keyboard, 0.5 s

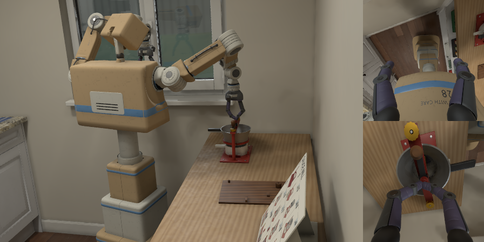R 234 585 1952, 2 100 1, -87 1 49, 0, tips 0 -8 143, 0 2 141. L -211 360 2141, 0 100 0, 87 0 -48, 126, tips 0 75 146, 0 -74 147. Base. Camera 783, -2 29 96, 100 7 0

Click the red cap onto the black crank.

R> d1 r28 z13 thumb 0 -27 11 index 0 35 16 L> d2
